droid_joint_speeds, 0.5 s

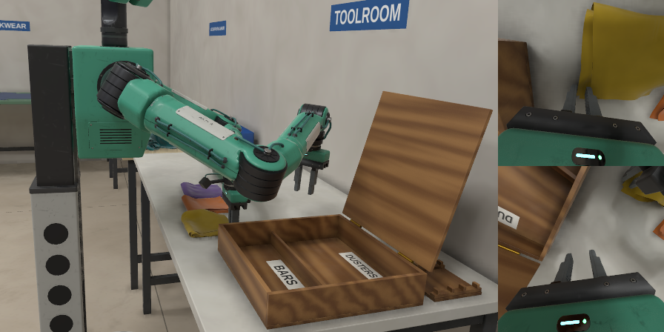R joints 60 44 -59 104 74 -102 10, 569 -231 988, -4 5 -100, -68 73 6, 33. L joints 63 -9 -94 91 63 -90 101, 368 -203 870, 0 0 -100, 0 100 0, 17. Torso joints 704. Base. Camera 34 -1453 1378, 28 93 -24, 96 -28 4

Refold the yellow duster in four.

[0.00, 0.00, 0.00, 0.00, 0.00, 0.00, 0.00, 0.70, 0.01, 0.00, -0.03, -0.01, 0.01, 0.03, 0.00, 0.85, 0.003, 0.000, 0.000, 0.000]
